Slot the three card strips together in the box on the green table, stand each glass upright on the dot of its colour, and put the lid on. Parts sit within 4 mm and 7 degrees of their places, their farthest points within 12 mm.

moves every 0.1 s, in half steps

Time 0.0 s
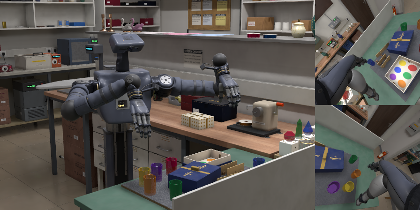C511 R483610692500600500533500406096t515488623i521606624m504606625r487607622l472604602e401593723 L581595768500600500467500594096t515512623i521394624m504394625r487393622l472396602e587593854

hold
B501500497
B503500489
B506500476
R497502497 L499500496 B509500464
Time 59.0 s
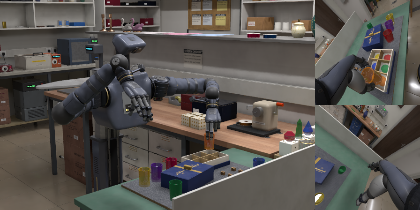C511 R481584658500600500568500426096t515488623i521606624m504606625r487607622l472604602e402587678 L562638769500600499508501600045t515484624i524424625m506424625r490458556l478458551e573592872

L504516505
hold
hold
hold
L500512500
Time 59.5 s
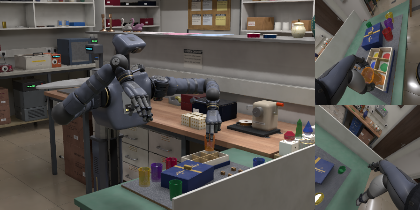C511 R481585658500600500568500426096t515488623i521606624m504606625r487607622l472604602e402587678 L562640769500600500508500600045t515484624i524424625m506424625r490458556l478458551e573592872

L499528498
L499540498
L499544498
L500540500
L500534500
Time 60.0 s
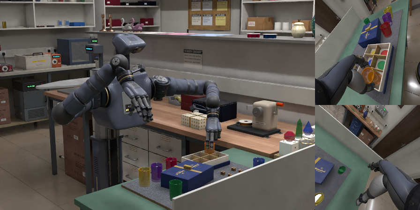C511 R481585658500600500568500426096t515488623i521606624m504606625r487607622l472604602e402587678 L562649769499600500508500600045t515484624i524424625m506424625r490458556l478458551e573595871

L500524500
L500516500
L500508500
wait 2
L500502500t500491499i499504500m500504500r500499500
L500504500t500497500i500501500m500501500
Lt500501500i500499500m500499500r500501500
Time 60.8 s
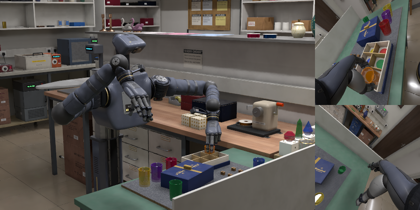C511 R481585658500600500568500426096t515488623i521606624m504606625r487607622l472604602e402587678 L562653768500600500508500600045t515484624i524424625m506424626r490458556l478458551e573596871

L501500502t500502500i500498500m500498500r500501500
L501484502t500503500i500497500m500497500
L497466499t500504500i500496500m500496500
L485458486t500511500i500488500m500488500r500500503l500501504
L468460471499498498500t500512500i500487500m500486500r500501504l500501503
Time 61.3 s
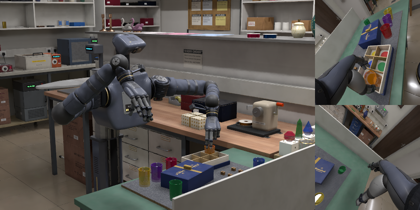C511 R481584658500600500568500426096t515488623i521606624m504606625r487607622l472604602e402587678 L560647767500600500508500600063t515493625i524415625m506415626r490459558l478459553e573595870

L448472451499496498500t500509500r500501508l501502506e523508445
L434486434500494500500l500501503e529512420
L428494428500494500500l500500503
L426496429500494500500i499499500r500500502l500500502
L424496430
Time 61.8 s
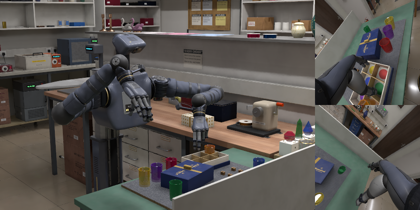C511 R481585658500600500568500426096t515488623i521606624m504606625r487607622l472604602e402587678 L542643750500600500503500600077t515499625i524408625m506407626r490460565l478460558e579599849

L426498429500496500500r500500501
L426500431500494500500l501500501
L426500431498494501500
L426500431498494501500e479514388
L426500431500494500500e473508389
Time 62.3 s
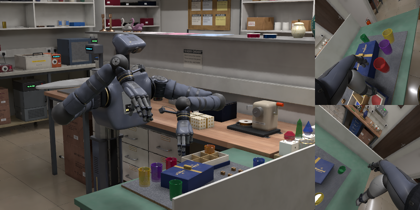C511 R481585658500600500568500426096t515488623i521606624m504606625r487607622l472604602e402587678 L523643731500600500498500600077t515499625i523407625m506407626r490460566l479460559e577605818

L426500431499494498500l500501501e465506391
L429502432
L430502434498496501500
L432502435498494501500
L436504440500494500500
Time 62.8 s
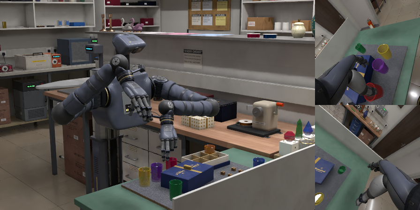C511 R481585658500600500568500426096t515488623i521606624m504606625r487607622l472604602e402587678 L504644713500600500493500600077t515499625i523407625m506407626r490460566l479461560e565607792

L443506446499496498500
L459510464e466500457
L478512480498498501500
L493508492
hold
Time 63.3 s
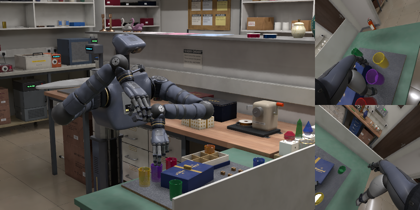C511 R481585658500600500568500426096t515488623i521606624m504606625r487607622l472604602e402587678 L496646706500600500491500600077t515499625i523407625m506407626r490460566l479461560e557608781

hold
hold
L500510500t500497500i500504500m500504500
L500520500502500499500t500496500i500505500m500505500
L503528501i500505500
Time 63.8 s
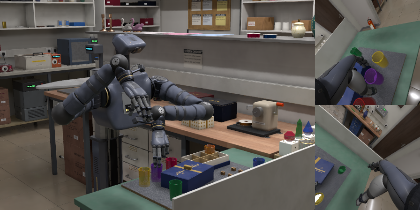C511 R481585658500600500568500426096t515488623i521606624m504606625r487607622l472604602e402587678 L496649706500600500491500600070t515497625i523411625m506411626r490460566l479461560e557609782

L500528500t500496500i500505500m500505500
L500526500t500496500i500505500m500505500
L500520500t500496500i500505500m500505500
Lt500496500i500505500m500505500
L501502502t500496500i500505500m500505500
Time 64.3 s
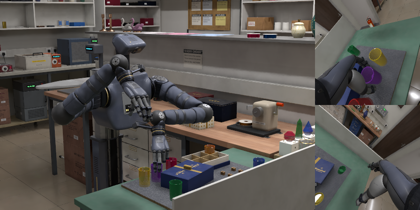C511 R481585658500600500568500426096t515488623i521606624m504606625r487607622l472604602e402587678 L496654706500600500491500600058t515491625i523419625m506418626r490460566l479461560e556612783

Lt500496500i500505500m500505500
L500500500t500496500i500505500m500505500
Lt500496500i500505500m500506500
Lt500496500i500505500m500506500
Lt500496500i500505500m500506500
